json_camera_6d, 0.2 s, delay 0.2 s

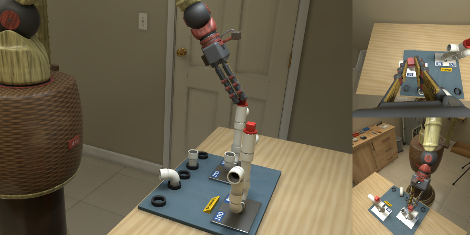R 198 -72 1105, 49 87 11, -36 31 -88, 21. Camera 585, 4 -94 -35
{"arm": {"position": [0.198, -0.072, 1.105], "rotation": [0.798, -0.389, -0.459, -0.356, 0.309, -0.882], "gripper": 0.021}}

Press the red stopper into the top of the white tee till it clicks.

{"arm": {"position": [0.196, -0.076, 1.104], "rotation": [0.797, -0.395, -0.457, -0.357, 0.303, -0.884], "gripper": 0.036}}
